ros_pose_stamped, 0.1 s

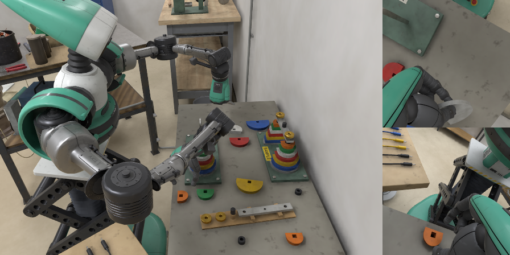R 364 -188 891, -2 -14 -99, -99 15 0, 26, tips 15 18 124, 15 75 125, 6 43 74, -10 40 66, -21 39 59. L 504 242 933, 26 71 -65, 26 60 76, 0, tips 17 -40 124, 18 -56 125, 7 -45 63, -10 -43 56, -22 -42 50. Base. Camera 423 -850 1531, -3 83 -56, 100 1 -5
right_pose: {position: {x: 0.3642, y: -0.1883, z: 0.8908}, orientation: {x: 0.650, y: -0.756, z: 0.046, w: 0.054}}
right_gripper: {position: 0.0258}
right_thumb: {thumb_x: 0.0150, thumb_y: 0.0185, thumb_z: 0.1243}
right_index: {index_x: 0.0155, index_y: 0.0755, index_z: 0.1253}
right_middle: {middle_x: 0.0064, middle_y: 0.0431, middle_z: 0.0742}
right_ring: {ring_x: -0.0101, ring_y: 0.0398, ring_z: 0.0658}
right_little: {little_x: -0.0209, little_y: 0.0391, little_z: 0.0592}
left_pose: {position: {x: 0.5039, y: 0.2418, z: 0.9329}, orientation: {x: 0.179, y: 0.892, z: 0.410, w: 0.066}}
left_gripper: {position: 0.0000}
left_thumb: {thumb_x: 0.0165, thumb_y: -0.0396, thumb_z: 0.1239}
left_index: {index_x: 0.0175, index_y: -0.0565, index_z: 0.1255}
left_middle: {middle_x: 0.0066, middle_y: -0.0448, middle_z: 0.0631}
left_ring: {ring_x: -0.0100, ring_y: -0.0430, ring_z: 0.0557}
left_little: {little_x: -0.0219, little_y: -0.0419, little_z: 0.0505}
base: {forward: 0.0000, left: 0.0000, turn_left: 0.000}

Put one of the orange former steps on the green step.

right_pose: {position: {x: 0.3567, y: -0.1881, z: 0.8714}, orientation: {x: 0.699, y: -0.712, z: 0.046, w: 0.047}}
right_gripper: {position: 0.0268}
right_thumb: {thumb_x: 0.0150, thumb_y: 0.0178, thumb_z: 0.1243}
right_index: {index_x: 0.0155, index_y: 0.0761, index_z: 0.1253}
right_ring: {ring_x: -0.0102, ring_y: 0.0397, ring_z: 0.0657}
right_little: {little_x: -0.0205, little_y: 0.0392, little_z: 0.0591}
left_pose: {position: {x: 0.4939, y: 0.2466, z: 0.8999}, orientation: {x: 0.184, y: 0.849, z: 0.484, w: 0.101}}
left_gripper: {position: 0.0002}
left_thumb: {thumb_x: 0.0207, thumb_y: -0.0597, thumb_z: 0.1151}
left_index: {index_x: 0.0200, index_y: -0.0341, index_z: 0.1153}
left_middle: {middle_x: 0.0066, middle_y: -0.0448, middle_z: 0.0629}
left_ring: {ring_x: -0.0101, ring_y: -0.0432, ring_z: 0.0556}
left_little: {little_x: -0.0212, little_y: -0.0410, little_z: 0.0512}
